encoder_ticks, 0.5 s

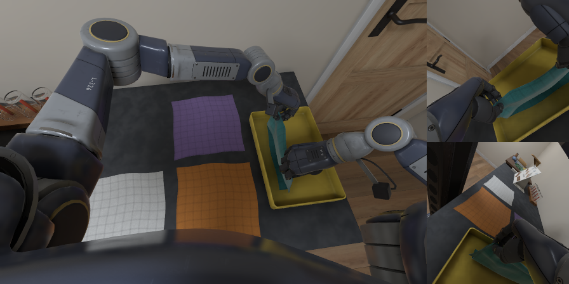R joints 89 74 -108 120 102 -69 -73, 270 -204 118, 0 0 -100, -16 99 0, 0, tips 16 45 122, 21 57 126, 4 55 125, -13 50 122, -28 52 109. L joints -1 83 -103 68 98 -40 -16, 462 -173 115, 0 1 -100, -16 99 1, 0, tips 17 -45 121, 21 -58 125, 4 -60 124, -12 -55 122, -28 -56 109. Torso joints 612. Base. Head 6 64. Camera 95 4 651, 43 4 -90, 10 -99 0
3056,2889,815,3414,3208,1265,1222,0,16,45,122,21,57,126,4,55,125,-13,50,122,-28,52,109,2032,2991,877,2821,3161,1598,1866,0,17,-45,121,21,-58,125,4,-60,124,-12,-55,122,-28,-56,109,612,0,0,2048,2114,2778

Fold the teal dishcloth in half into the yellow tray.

3056,2890,817,3418,3208,1266,1229,0,17,58,116,20,45,121,4,51,123,-13,50,122,-27,52,109,2034,2997,872,2826,3168,1600,1867,0,17,-54,117,21,-49,122,4,-56,123,-12,-56,122,-28,-56,109,613,0,0,2048,2114,2777
